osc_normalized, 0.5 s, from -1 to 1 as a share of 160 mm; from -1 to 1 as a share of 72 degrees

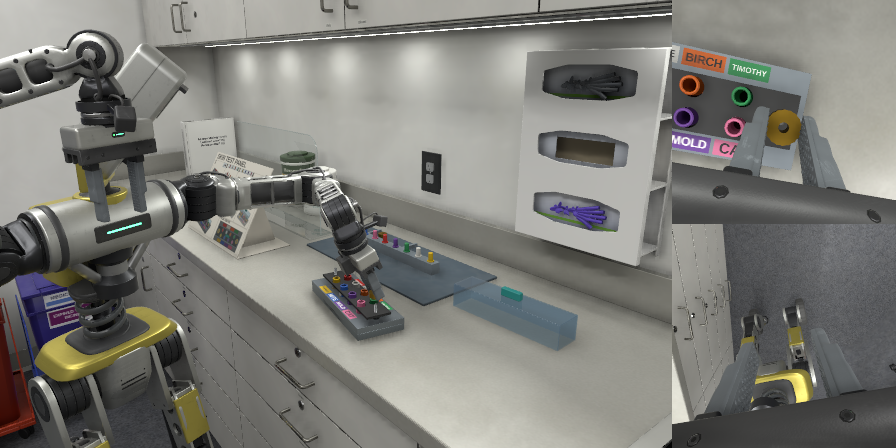R 369 -135 406, 0 0 -100, 0 -100 0, 47. L 444 376 100, 18 34 -92, 88 -48 0, 27. Base. Camera 1080 -510 610, -61 73 -31, 77 63 -4

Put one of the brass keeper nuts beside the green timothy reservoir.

[0.000, 0.000, 0.000, 0.000, 0.000, 0.000, 0.15, 0.002, 0.005, -0.123, 0.000, 0.000, 0.000, 1.00, 0.000, 0.000, 0.000]
